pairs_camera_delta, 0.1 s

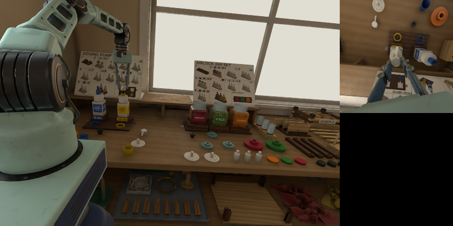R -266 -159 939, -7 94 34, -92 7 -38, 30. Base. Camera 1289, 8 -93 -35

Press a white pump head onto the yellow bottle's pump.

position x=+1 y=+0 z=+0 rotation rx=+0.0 ry=+0.0 rz=-0.1 grip=+20 | base forward=+0 left=+0 turn_left=+0.0
